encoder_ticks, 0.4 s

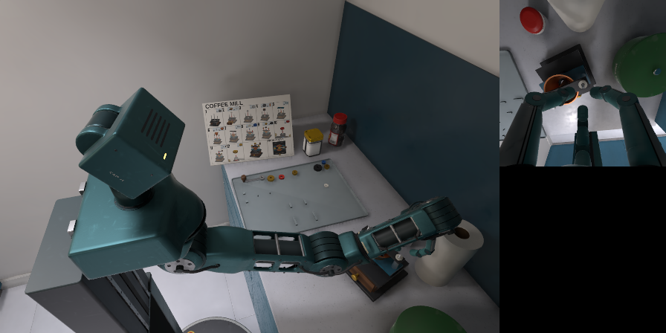R joints 8 68 58 36 -102 132, 676 -21 227, 0 0 -100, -56 -83 0, 28, tips 0 -23 153, 19 11 153, -19 11 152. Torso joints 698. Base. Camera 169 -387 991, 13 72 -68, 98 -21 -4
2141,2817,2708,2462,882,3545,28,0,-23,153,19,11,153,-19,11,152,698,0,0,2048

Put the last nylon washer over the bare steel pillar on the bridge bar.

2140,2836,2704,2464,868,3555,29,0,-23,153,19,12,153,-19,11,152,698,0,0,2048
